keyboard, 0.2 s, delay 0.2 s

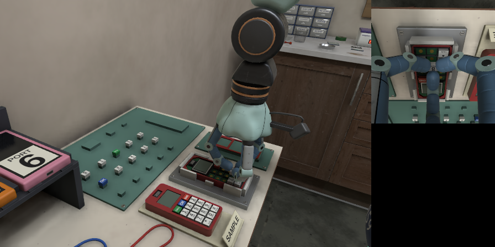R 112 312 413, -1 100 0, -83 -1 -56, 9, tips 0 -12 132, 11 6 133, -11 6 133. Base. Camera 345, 3 46 89, 100 -6 0

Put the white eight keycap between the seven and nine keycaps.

> x9
